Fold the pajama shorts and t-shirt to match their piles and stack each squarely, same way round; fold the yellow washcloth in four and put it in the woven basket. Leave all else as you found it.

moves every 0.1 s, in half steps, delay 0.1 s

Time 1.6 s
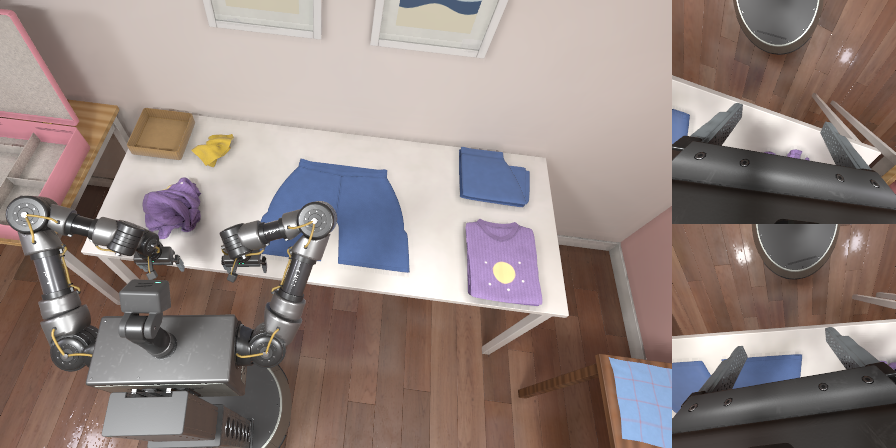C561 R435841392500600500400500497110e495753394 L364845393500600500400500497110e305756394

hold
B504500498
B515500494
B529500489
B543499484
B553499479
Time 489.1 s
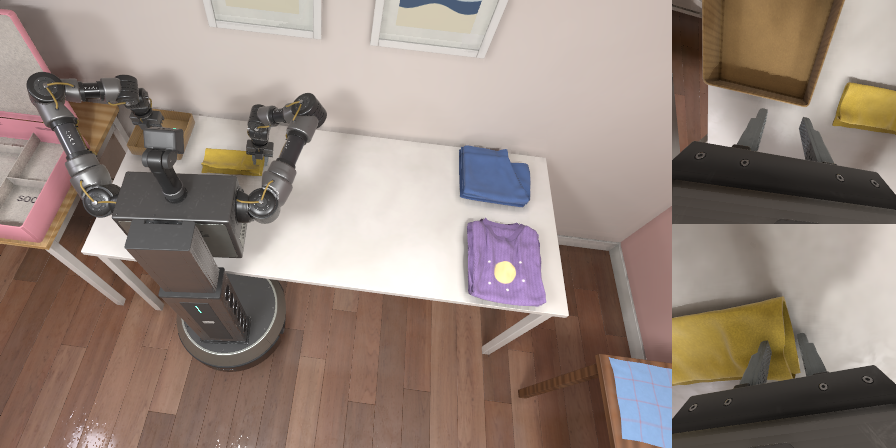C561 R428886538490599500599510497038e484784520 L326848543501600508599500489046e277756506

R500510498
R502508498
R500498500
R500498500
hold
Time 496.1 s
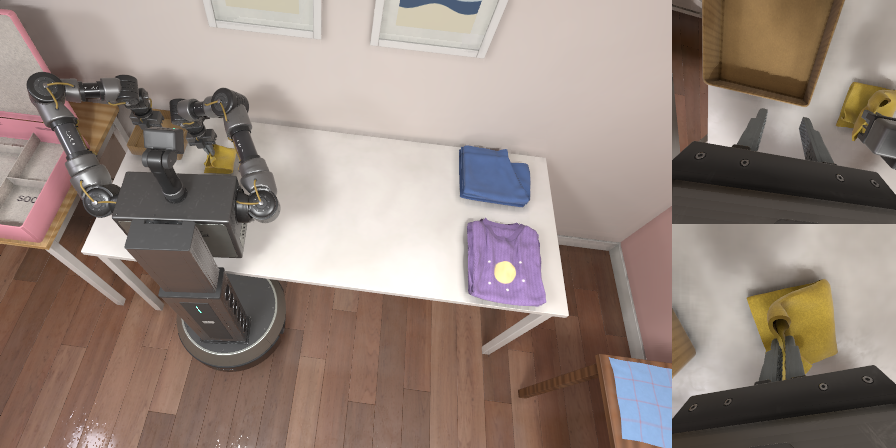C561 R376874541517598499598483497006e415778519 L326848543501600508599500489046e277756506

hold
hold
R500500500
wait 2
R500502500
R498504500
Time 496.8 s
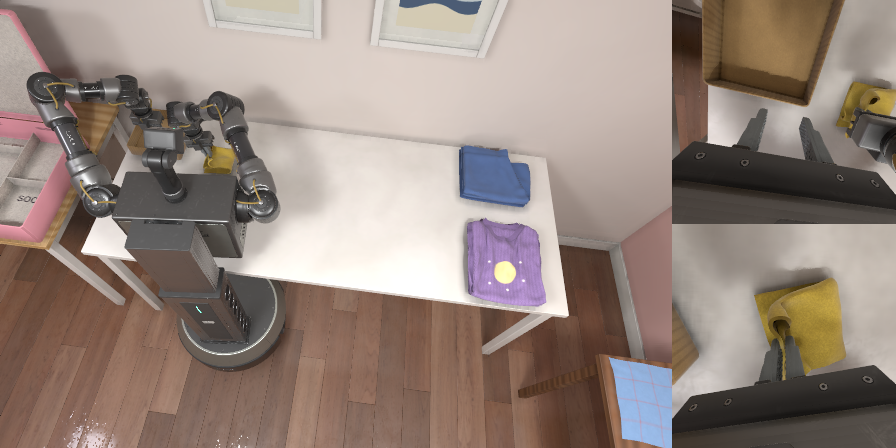C561 R373877541518598500598482497006e412781518 L326848543501600508599500489046e277756506

R498506500500500498500
R496508500
R496510500500502498500
R496510502500502498500
R496510502
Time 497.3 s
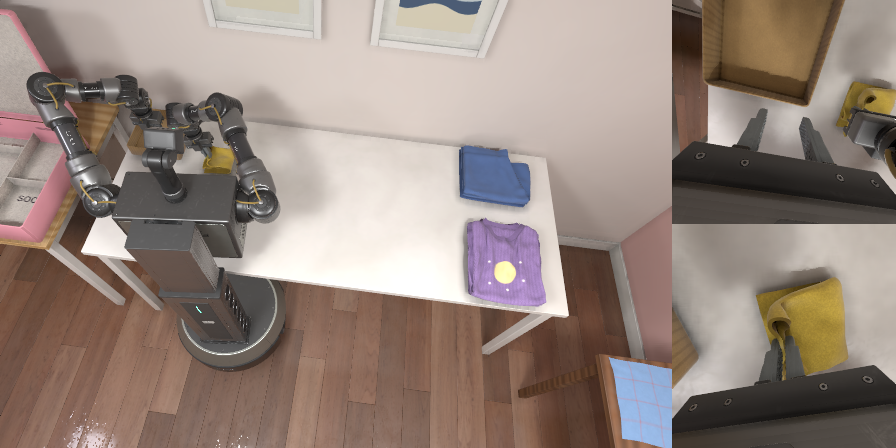C561 R373879541519598499598481496006e410782518 L326848543501600508599500489046e277756506

R494512501500500498500
R494512499
R496510500500500496500
R496508500e494520501
R496506500e498524504
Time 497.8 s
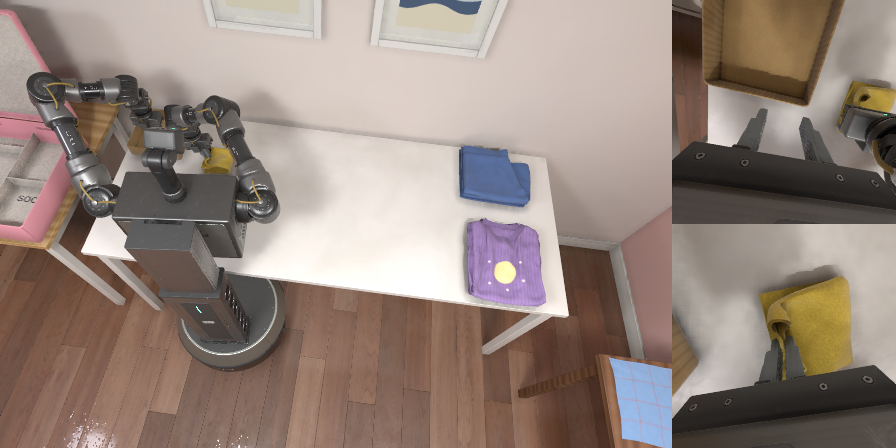C561 R371881541521598499598479496006e407786517 L326848543501600508599500489046e277756506

hold
R500502502
hold
hold
hold
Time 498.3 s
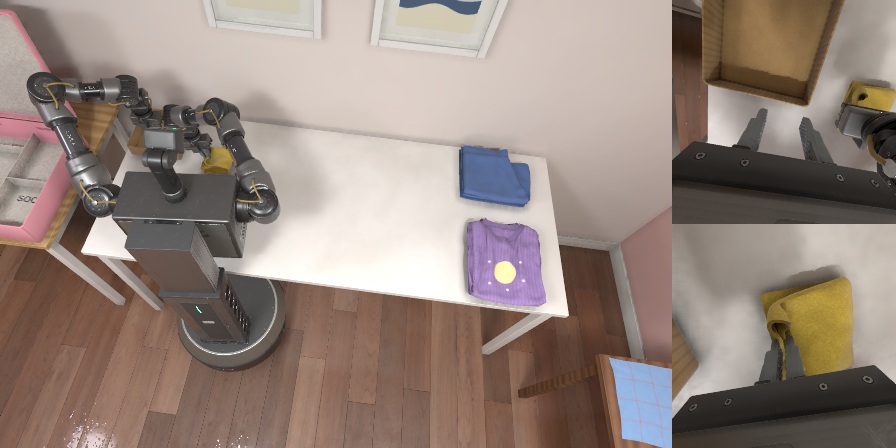C561 R371882541521598499598479496006e407788518 L326848543501600508599500489046e277756506

R500500500500500500524
hold
R498500498
hold
R498498498e502506502
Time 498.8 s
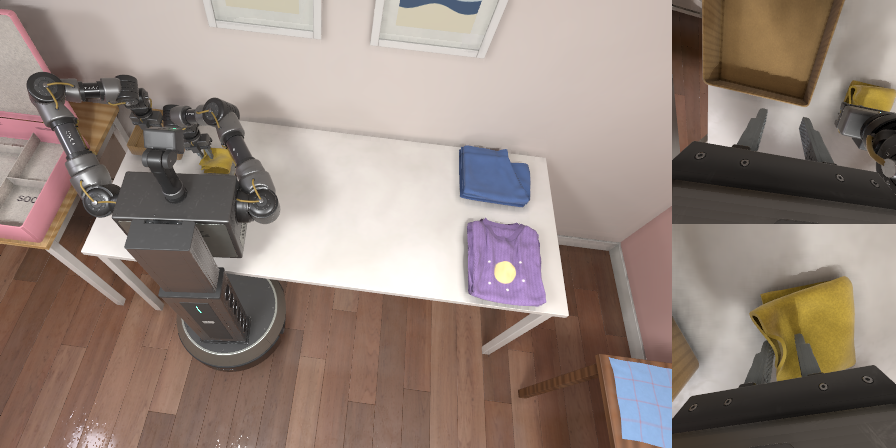C561 R370882541521598499598479496030e407788518 L326848543501600508599500489046e277756506

R498498500e504510504
Re502506502
hold
R500500500500498500500
hold
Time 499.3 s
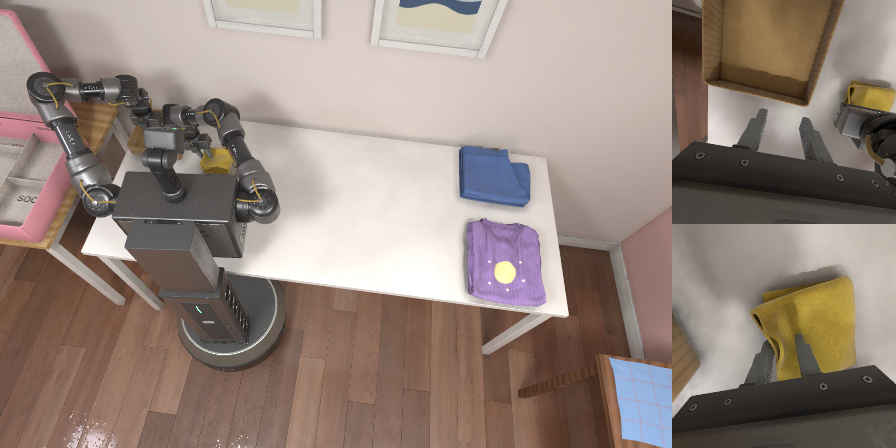C561 R370882541521598499598479496030e407790518 L326848543501600508599500489046e277756506

hold
R498490500
R496478500
R492464501
R494456501500500502500
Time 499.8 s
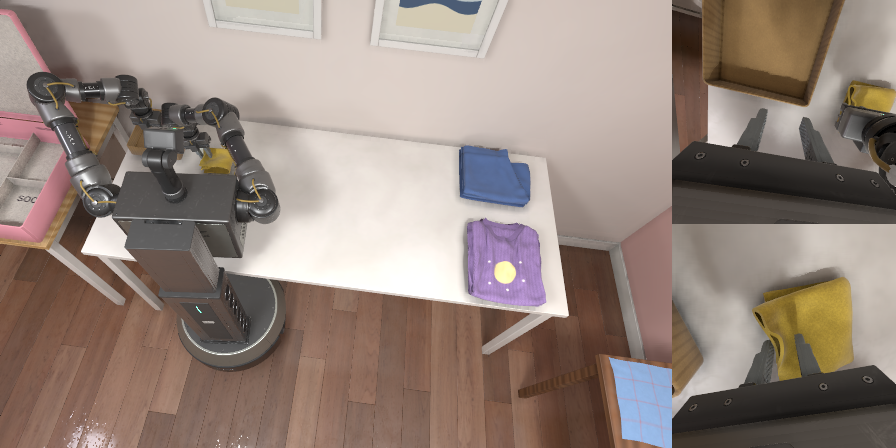C561 R370879542521598499598479497030e406788518 L326848543501600508599500489046e277756506

R502454502501500508500
R514454502501500512500e548452510
R520454502502500514500e557444509
R522456499499500512500e555444504
R522456499499500512500
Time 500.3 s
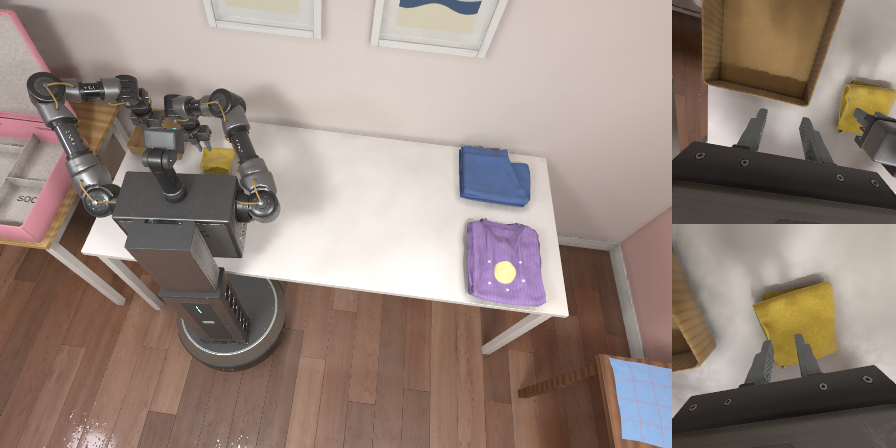C561 R372868542513599500599487497030e414778518 L326848544501600508599500489046e277756506

R524458501499502512500
R532466502499502510500
R543478503499504506500
R547484505500504504500
R547484505500504504500
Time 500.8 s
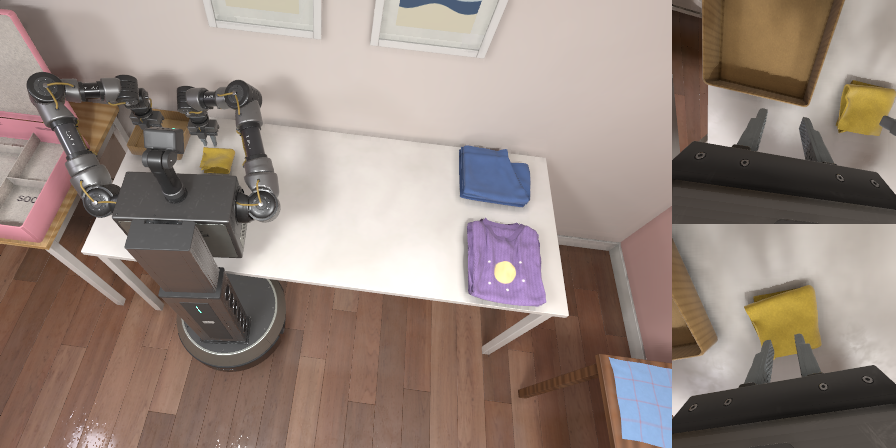C561 R381860542505600500600495494030e432769521 L326848543501600508599500489046e277756506

R547484503500504504500
R549482502498506504500
R549484502498506504500
R547484503500504504500
R538486501500502504500
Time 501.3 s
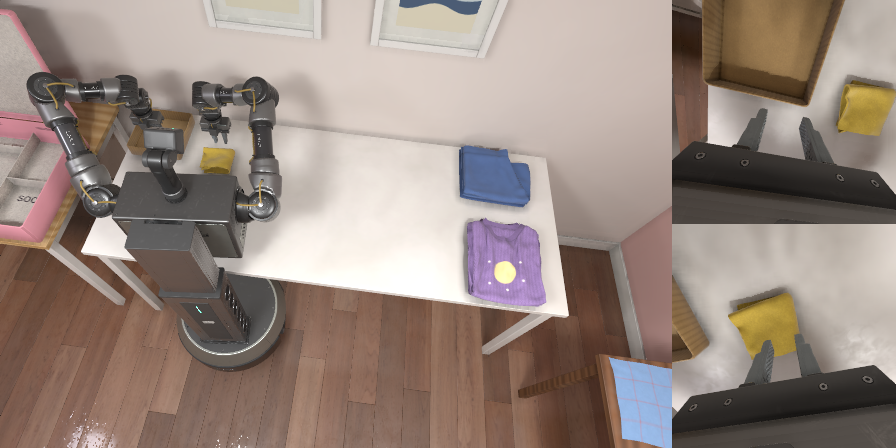C561 R391856543501600500600499491030e444767521 L326848543501600508599500489046e277756506

R527490503500502502500
R514494502
hold
hold
hold
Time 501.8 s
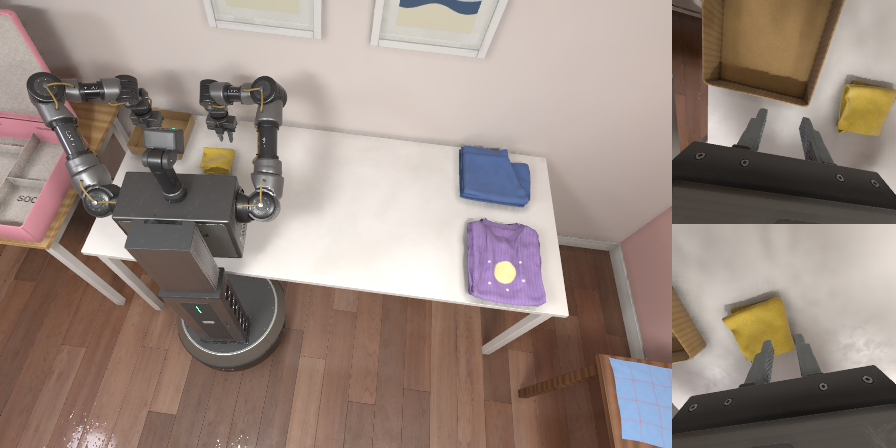C561 R396854544500600500599500490030e451766521 L326848543501600508599500489046e277756506

hold
R513496494500500500530 L512502499500500500504
R529490487 L524506497500500502500
R546484478e551480488 L540510497500500504500
R559480473e560476483 L552510496500500504500
R565478470 L558512495500500504500
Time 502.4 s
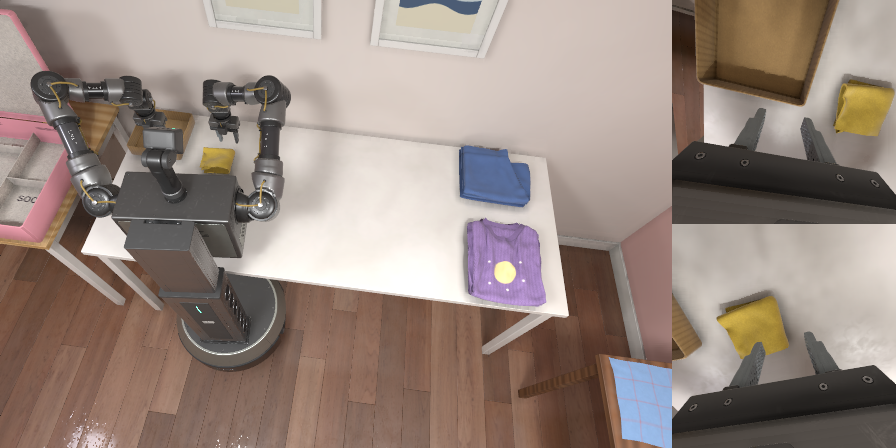C561 R402852541500600501599500490060e459763519 L331849543499600508599502489050e284756509

R567478470 L558514495500500504500
R565478470 L556514495500500504500
R565476470 L554514496500500504500
R563476470498502500500 L556512495500500504500
R563478470 L558514495500500504500
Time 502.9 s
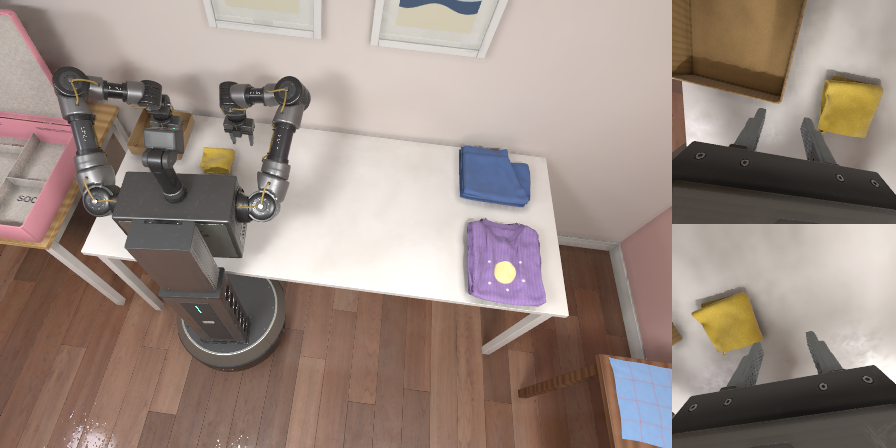C561 R417847534500600501599500490060e473760514 L344853542496600509599505489050e295756514

R561480471 L562518497498500504500e573504520
R559482469e554474459 L566522496497500506500
R557482469e547464452 L568522496497498506500
R557480469e549472452 L570524494496498504500
R555480469e551486458 L568522494496498504500
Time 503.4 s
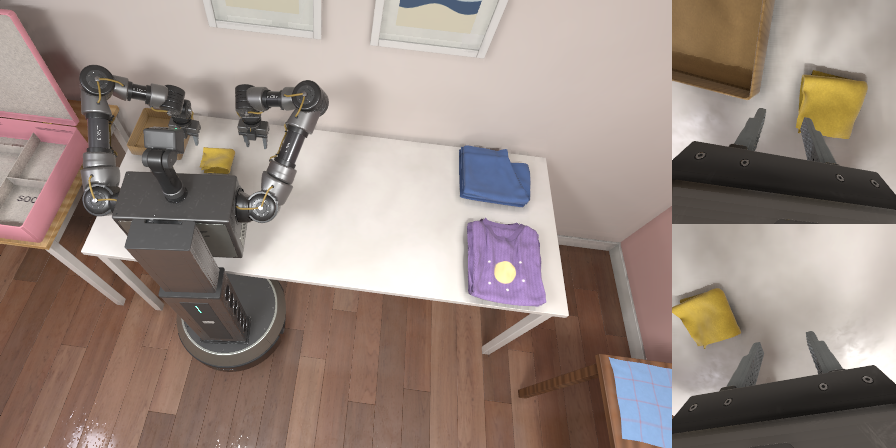C561 R433842526500600500599500489060e490753502 L361858541491599507599510490050e318759520

R555480469e553494457 L568524496495498505500
R555482469e551496458 L570524496495498507500
R557482471e553498455 L570524496497500506500
R555482469e551498454 L568526494498500504500
R555482467e549498452 L562532497498500502500
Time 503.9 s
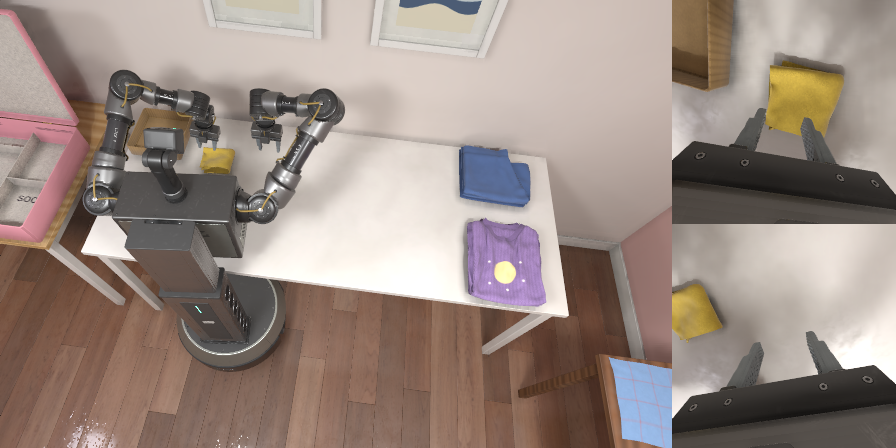C561 R446837519500600500599500489060e501752494 L377863540486599503599514491050e334764521

R553484468e542488445 L558542497498500502500
R549486470e538486443 L550548498
R541488473 L542544497
R530490480 L530532498
R517496488 L516518498
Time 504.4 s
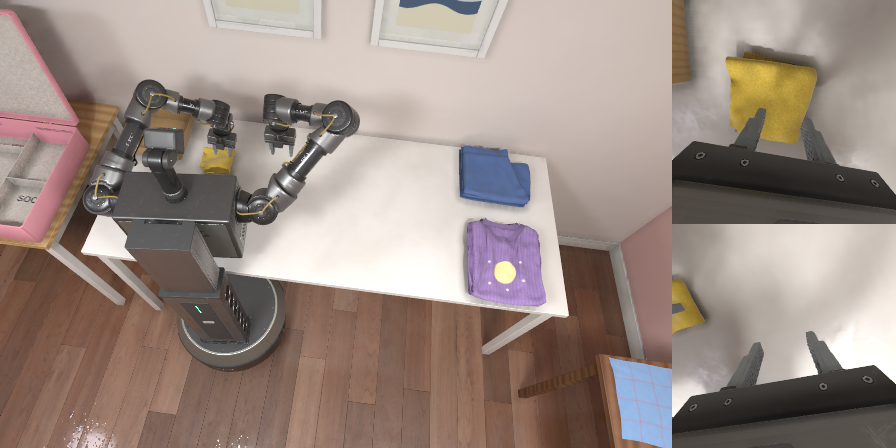C561 R458834511499600500599501489060e512751481 L390873539484599501598516490050e350773521

hold
hold
hold
hold
hold
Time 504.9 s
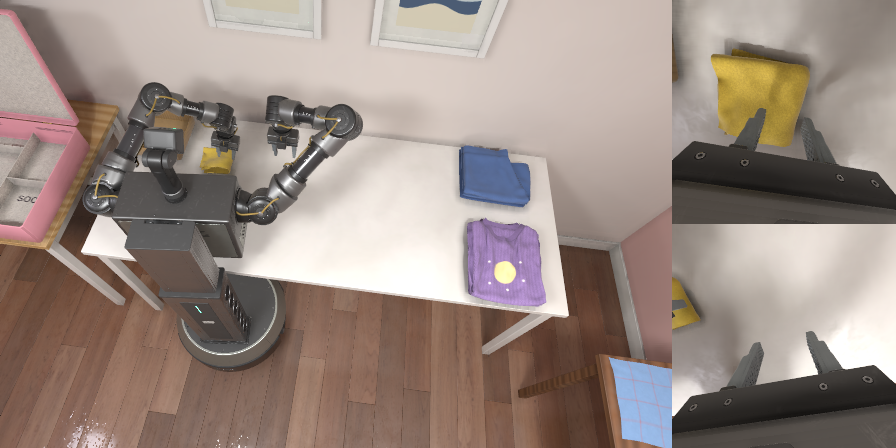C561 R461833510500600500599500489060e513751479 L392875539484599502598516491050e352775521

L498512500500498500500
L498524500
L498534500e497534512
L500530502e493536513
L500520500e493530511
L498508500e496512504
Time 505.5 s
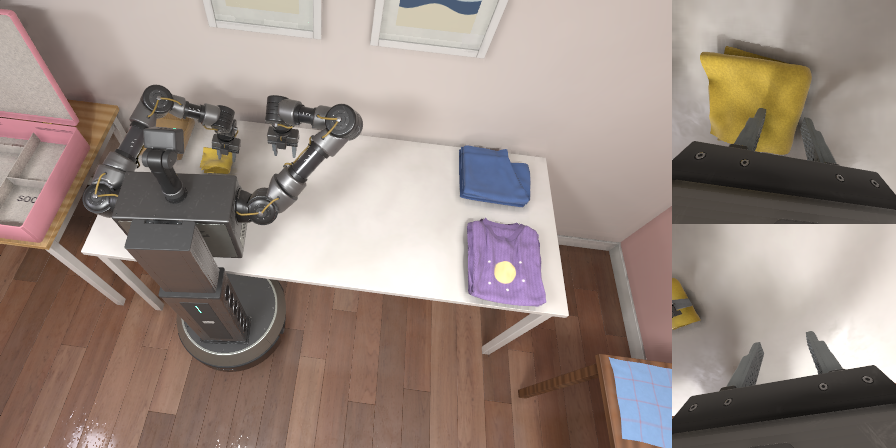C561 R461833510500600500599500489060e513751479 L392881539484599501598516491050e352781523

hold
hold
hold
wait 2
L500502500
L500506500
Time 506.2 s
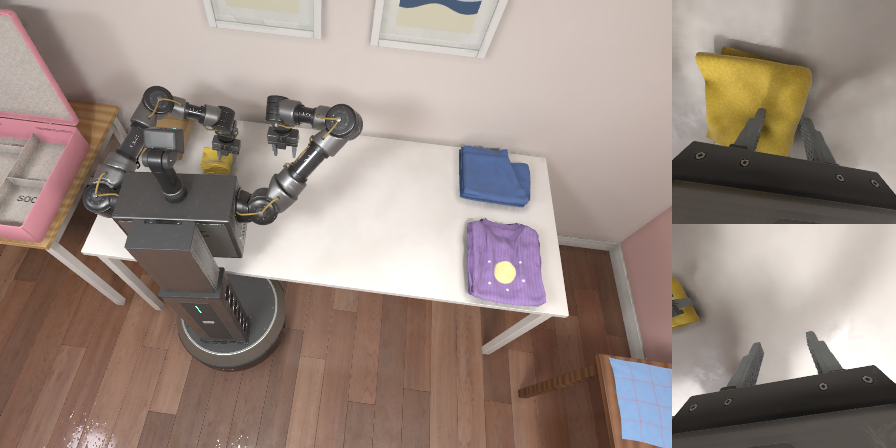C561 R461833510500600500599500489060e513751479 L392882539484599501598516491050e351783523

L500508500
L500510500
L500510500
L500510498
L500510498
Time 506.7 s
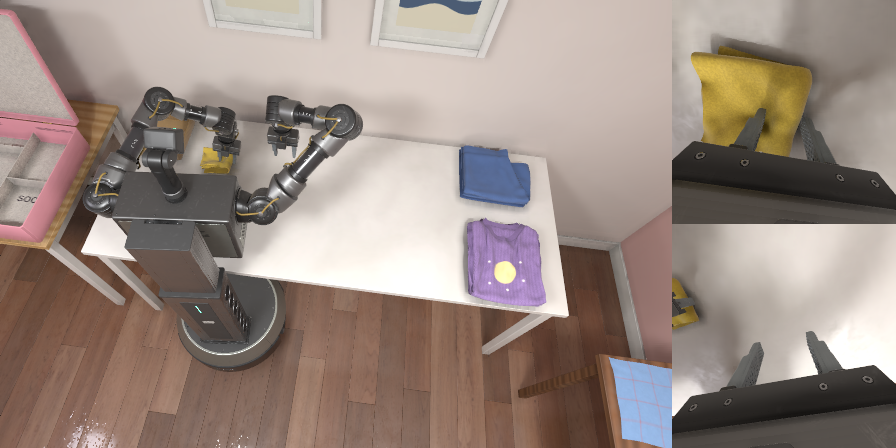C561 R461833510500600500599500489060e513751479 L392884539484599502598516491050e352784523

L500500500
hold
L500498500
hold
hold
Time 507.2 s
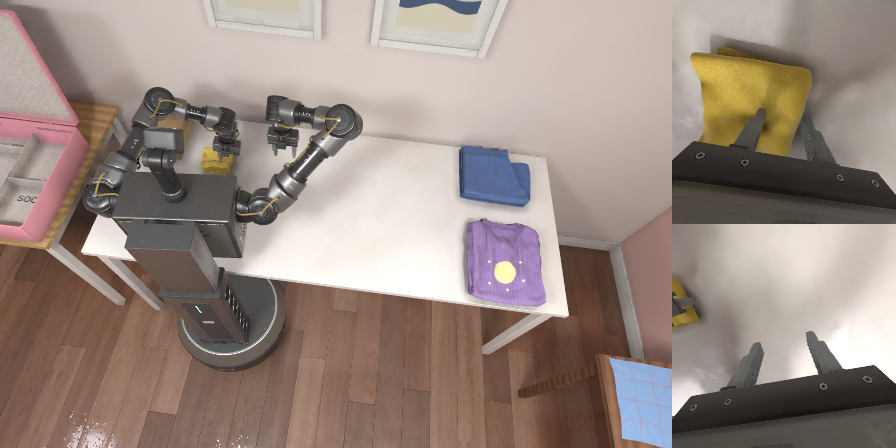C561 R461833510500600500599500489060e513751479 L392884539484599502598516491050e352784523

hold
hold
L500502498
L500504498
L500506500
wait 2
L498504498
hold
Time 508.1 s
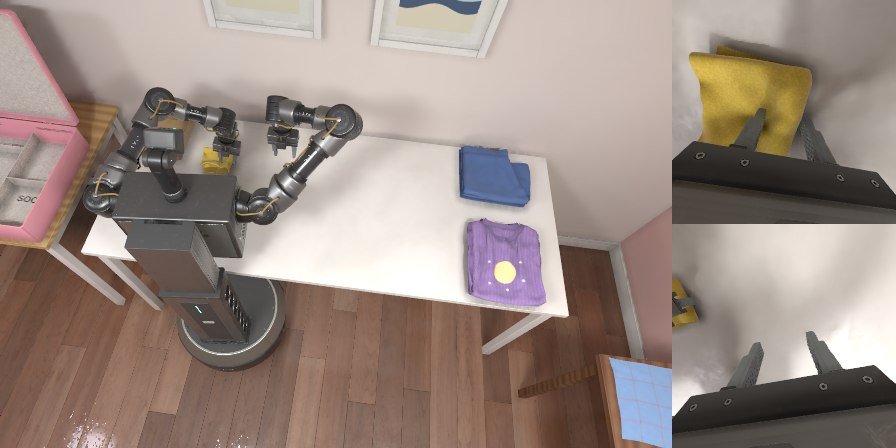C561 R461833510500600500599500489060e513751479 L392884539484599502598516491050e352784523

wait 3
L500504500500500498460
L500504500500500498460
L500504500500500498460
L500502498500500498490
L500502500500500500490
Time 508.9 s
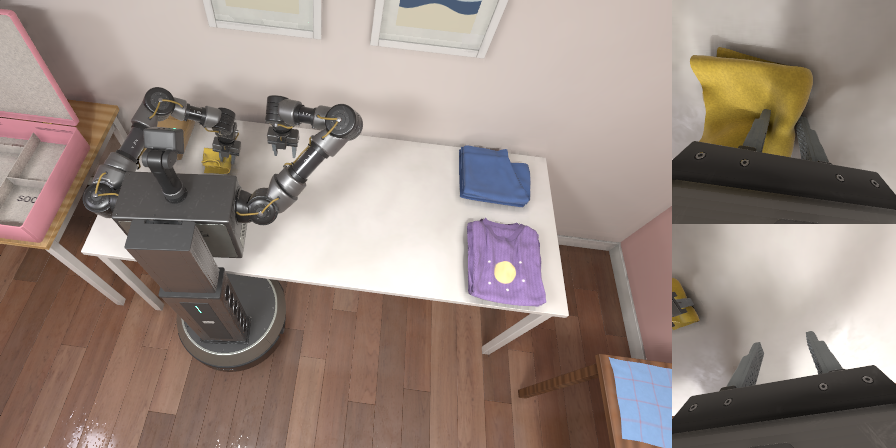C561 R461833510500600500599500489060e513751479 L392884539484599502598516491031e352784524

L500504500500500500490
L500506500500500500490
L498504500500500500490
L500504500500500500490
L500504500500500500490
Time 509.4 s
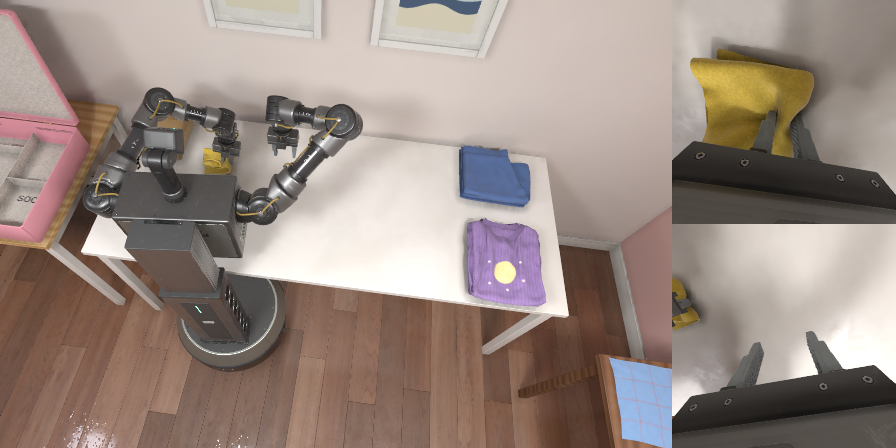C561 R461833510500600500599500489060e513751479 L392885539484599502598516491023e352785524

L502506500500500498491
L500506498500500498492
L500506498498500500493
L500506500498500500493
L500506500500500500493
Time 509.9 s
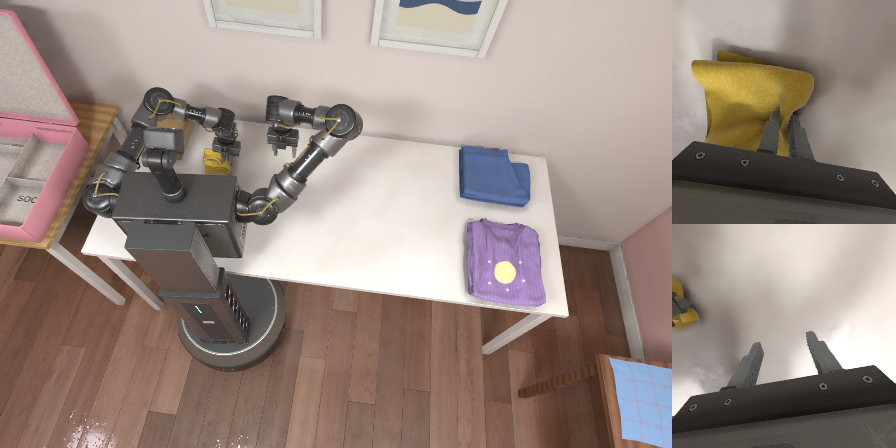C561 R461833510500600500599500489060e513751479 L392885539484599502598516491014e351785524

hold
hold
hold
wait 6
L498492500
L496480500498500502500
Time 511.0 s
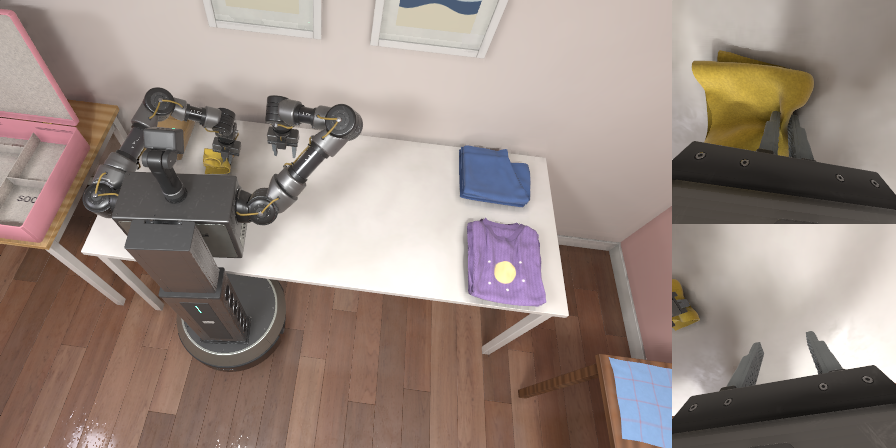C561 R461833510500600500599500489060e513751479 L392885539484599502598516491013e352785524

L492464501498498504500
L490450501501498506500
L486442504501500508500
L485442506501500508500
L479444509499500508500
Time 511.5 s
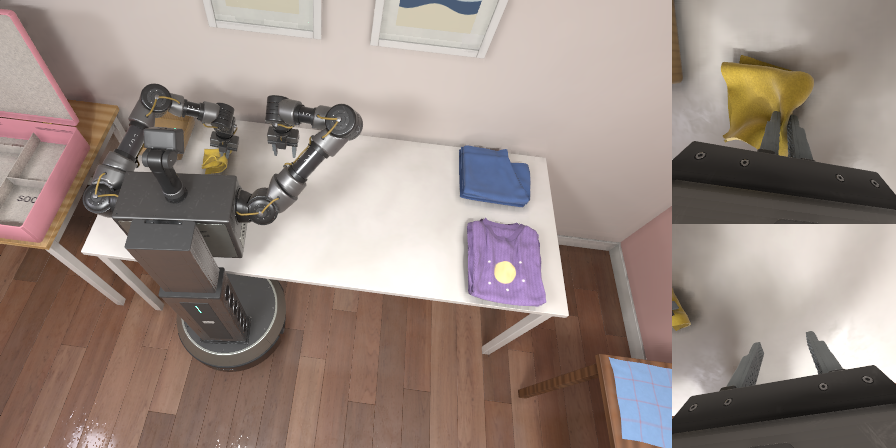C561 R461833510500600500599500489060e513751479 L390875540481598502598519492012e351778522

L475444511501500508500
L473446511501500510500
L475446511501500510500e507454477
L475446511501500510500e511448471
L473444511501500510500e509450471
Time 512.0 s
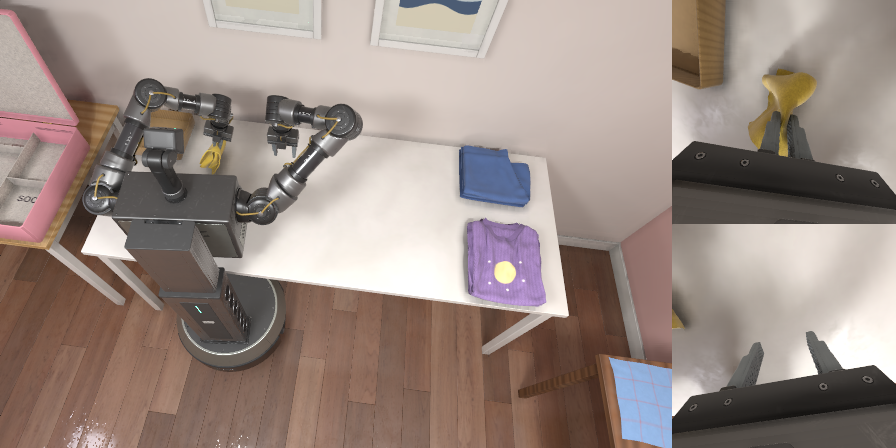C561 R461833510500600500599500489060e513751479 L384862542474597502596526492012e351768518

L473446511501500510500e505460475
L473448513501500508500e504466479
L466456516501500508500
L460464517501500508500
L452474520501500508500
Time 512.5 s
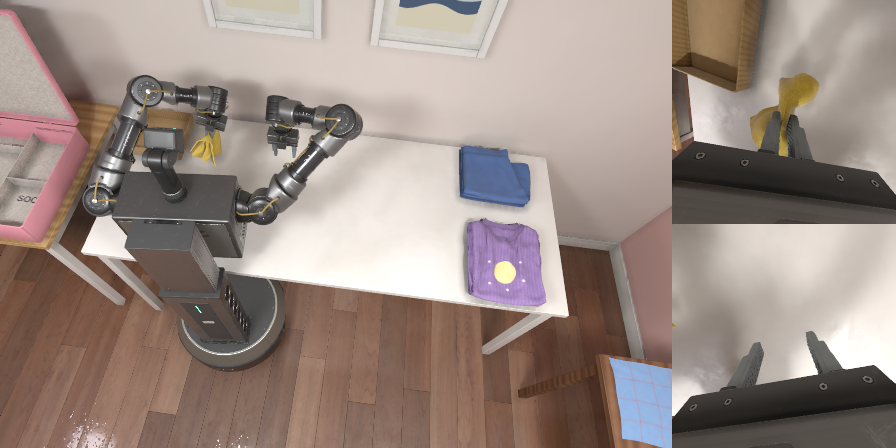C561 R461833510500600500599500489060e513751479 L378849545467594503594533492011e351758513

L446478522501500508500
L446482522499502508500
L446484522499502508500
L448484522501500508500
L446482522501500508500
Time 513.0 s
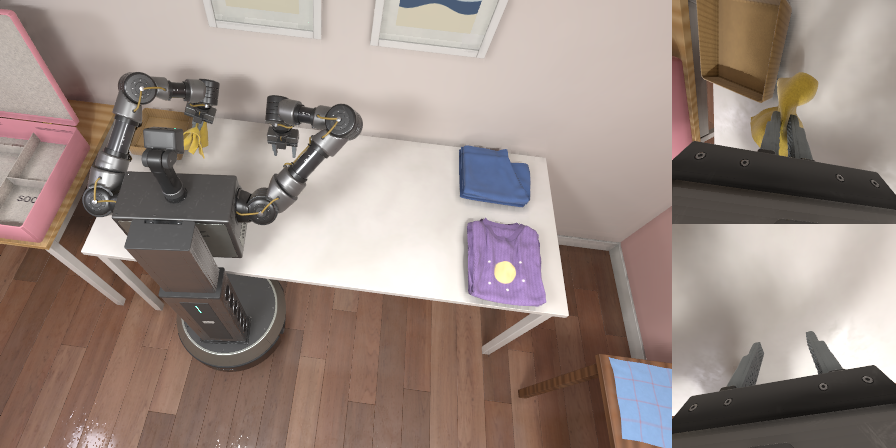C561 R461833510500600500599500489060e513751479 L364843551461592503592539491011e346754512

L446482522501500506500
L444480523501502506500
L444482523501502508500
L444482523501502508500
L446484522501500508500
